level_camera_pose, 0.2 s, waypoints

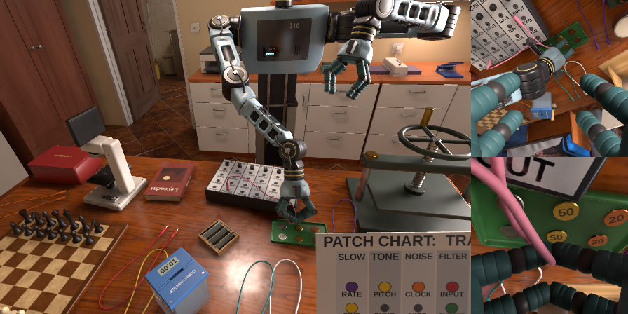R 153 594 519, 1 87 -50, 100 0 2, 0, tips 19 -4 110, 19 7 109, -19 5 110, -19 -5 110. L 286 257 697, -32 90 -30, 68 0 -73, 48, tips 19 32 131, 19 -32 131, -19 -32 131, -19 32 131. Base. Camera 1402, -3 56 83, 100 5 0
R538649380501587450600500502000t500500500i500500500m500500500r500500500 L572564424468590470568500427048t500500500i500500500m500500500r500500500 B500500500

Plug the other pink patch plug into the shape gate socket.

R538648380t500515485i500479478m500479476r500520476
